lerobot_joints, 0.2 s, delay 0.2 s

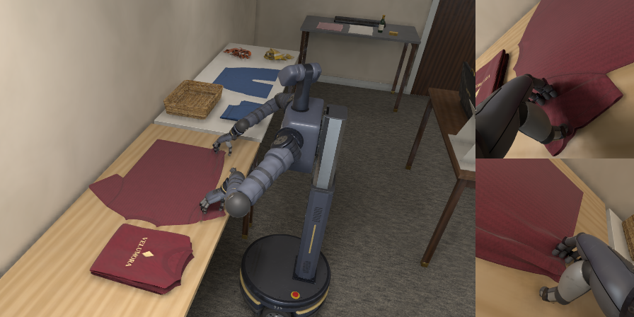R joints 42 62 -73 121 23 -64 72, 468 -242 15, 1 1 -100, 100 -3 1, 64, tips 15 9 124, 21 86 125, 4 90 124, -13 85 122, -28 87 110. L joints 58 65 -102 136 12 -78 102, 375 242 16, 0 0 -100, -97 -23 0, 56, tips 15 -17 124, 21 -86 125, 4 -90 125, -12 -83 122, -28 -86 109. Torso joints 699. Base. Camera -35 1577 1254, 18 -81 -56, -97 -25 4
{"right_j1.pos": 42.4, "right_j2.pos": 61.5, "right_j3.pos": -72.6, "right_j4.pos": 121.0, "right_j5.pos": 22.6, "right_j6.pos": -64.0, "right_j7.pos": 72.2, "right_grip.pos": 66, "right_thumb_x.pos": 15.1, "right_thumb_y.pos": 9.1, "right_thumb_z.pos": 124.3, "right_index_x.pos": 20.6, "right_index_y.pos": 85.7, "right_index_z.pos": 125.1, "right_middle_x.pos": 4.1, "right_middle_y.pos": 89.8, "right_middle_z.pos": 124.4, "right_ring_x.pos": -12.6, "right_ring_y.pos": 84.9, "right_ring_z.pos": 121.6, "right_little_x.pos": -27.8, "right_little_y.pos": 86.6, "right_little_z.pos": 109.6, "left_j1.pos": 58.0, "left_j2.pos": 65.5, "left_j3.pos": -102.4, "left_j4.pos": 136.5, "left_j5.pos": 11.6, "left_j6.pos": -77.8, "left_j7.pos": 102.1, "left_grip.pos": 58, "left_thumb_x.pos": 15.1, "left_thumb_y.pos": -16.8, "left_thumb_z.pos": 124.1, "left_index_x.pos": 21.1, "left_index_y.pos": -85.9, "left_index_z.pos": 125.0, "left_middle_x.pos": 4.4, "left_middle_y.pos": -90.0, "left_middle_z.pos": 124.7, "left_ring_x.pos": -12.1, "left_ring_y.pos": -83.3, "left_ring_z.pos": 121.7, "left_little_x.pos": -27.8, "left_little_y.pos": -85.8, "left_little_z.pos": 109.1, "t1.pos": 698.5, "forward.pos": 0.0, "left.pos": 0.0, "turn_left.pos": 0.0}

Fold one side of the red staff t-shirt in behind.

{"right_j1.pos": 41.8, "right_j2.pos": 62.1, "right_j3.pos": -72.8, "right_j4.pos": 121.8, "right_j5.pos": 22.2, "right_j6.pos": -64.2, "right_j7.pos": 72.6, "right_grip.pos": 61, "right_thumb_x.pos": 15.2, "right_thumb_y.pos": 8.4, "right_thumb_z.pos": 124.2, "right_index_x.pos": 20.7, "right_index_y.pos": 83.0, "right_index_z.pos": 125.6, "right_middle_x.pos": 3.8, "right_middle_y.pos": 83.6, "right_middle_z.pos": 126.0, "right_ring_x.pos": -12.6, "right_ring_y.pos": 84.8, "right_ring_z.pos": 121.6, "right_little_x.pos": -27.7, "right_little_y.pos": 86.8, "right_little_z.pos": 109.6, "left_j1.pos": 57.2, "left_j2.pos": 65.3, "left_j3.pos": -102.8, "left_j4.pos": 137.0, "left_j5.pos": 10.6, "left_j6.pos": -78.5, "left_j7.pos": 102.8, "left_grip.pos": 48, "left_thumb_x.pos": 15.4, "left_thumb_y.pos": -20.8, "left_thumb_z.pos": 123.9, "left_index_x.pos": 20.9, "left_index_y.pos": -80.2, "left_index_z.pos": 125.1, "left_middle_x.pos": 4.4, "left_middle_y.pos": -85.1, "left_middle_z.pos": 124.8, "left_ring_x.pos": -12.1, "left_ring_y.pos": -78.7, "left_ring_z.pos": 121.7, "left_little_x.pos": -27.8, "left_little_y.pos": -81.4, "left_little_z.pos": 109.2, "t1.pos": 698.2, "forward.pos": 0.0, "left.pos": 0.0, "turn_left.pos": 0.0}
